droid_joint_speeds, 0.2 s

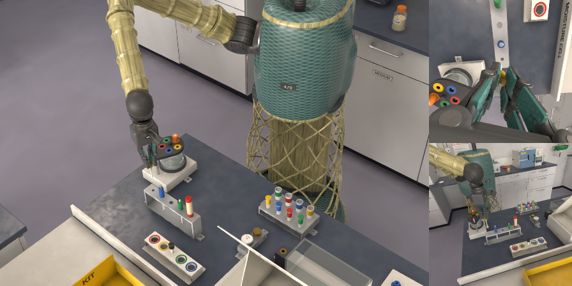R joints 144 43 27 104 -56 -66 -13, 720 -353 229, 0 1 -100, 70 -71 0, 12. Torso joints 650. Base. Camera 1975 354 1556, -70 -26 -67, -31 95 -5

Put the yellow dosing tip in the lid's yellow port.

[0.43, 0.10, -0.12, 0.41, 0.00, -0.11, 0.47, 1.00, 0.000, 0.000, 0.000, 0.00]
